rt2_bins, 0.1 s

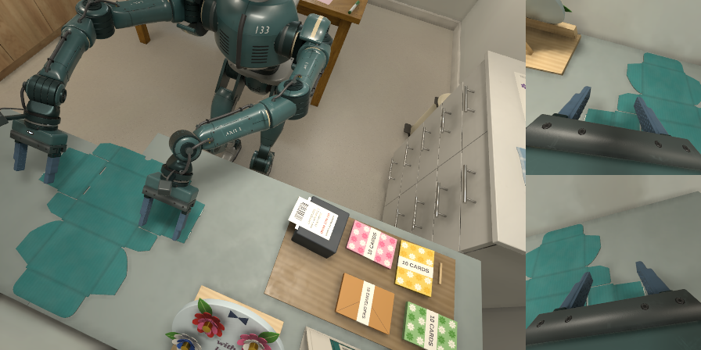R 756 -296 89, 74 0 -67, 0 -100 0, 78. L 759 64 95, 76 -1 -65, 0 -100 1, 78. Base. Camera 873 302 741, -47 -9 -88, -37 93 10

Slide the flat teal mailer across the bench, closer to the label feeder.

0 131 128 121 128 128 128 167 131 128 121 128 128 128 167 128 128 128
